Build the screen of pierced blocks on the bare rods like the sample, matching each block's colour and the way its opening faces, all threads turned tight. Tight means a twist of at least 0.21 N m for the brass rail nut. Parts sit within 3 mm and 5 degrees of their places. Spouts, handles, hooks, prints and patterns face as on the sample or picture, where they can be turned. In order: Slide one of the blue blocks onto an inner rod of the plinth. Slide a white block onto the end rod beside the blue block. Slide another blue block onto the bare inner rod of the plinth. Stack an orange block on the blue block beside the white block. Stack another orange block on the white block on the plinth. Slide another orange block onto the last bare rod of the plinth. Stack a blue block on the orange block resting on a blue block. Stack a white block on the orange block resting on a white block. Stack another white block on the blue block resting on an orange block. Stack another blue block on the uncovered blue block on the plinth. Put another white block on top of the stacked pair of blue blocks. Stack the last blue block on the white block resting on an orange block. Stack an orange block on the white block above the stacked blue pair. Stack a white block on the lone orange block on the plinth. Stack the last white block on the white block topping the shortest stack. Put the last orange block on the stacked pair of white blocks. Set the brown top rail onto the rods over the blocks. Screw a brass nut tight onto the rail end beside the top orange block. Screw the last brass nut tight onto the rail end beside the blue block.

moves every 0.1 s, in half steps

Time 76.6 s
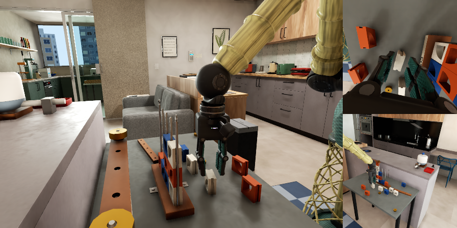C515 R528569370500600499400500497038e614432394

hold
hold
R502500499
hold
hold
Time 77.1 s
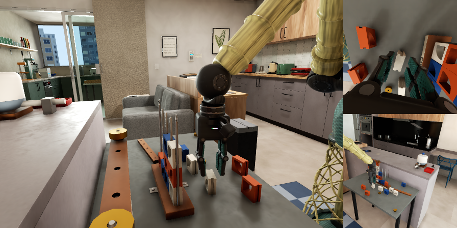C515 R528569369500600499400500497038e614432394

R502500499
hold
hold
hold
R502518499
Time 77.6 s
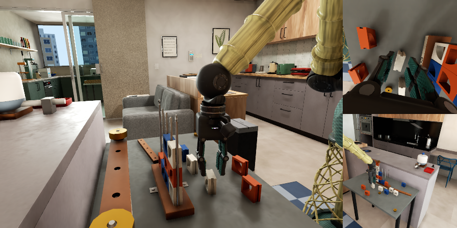C515 R528568369500600499400500497038e615432394

R502534499503498501500
R500538500
R500532500500500500475
R500518500
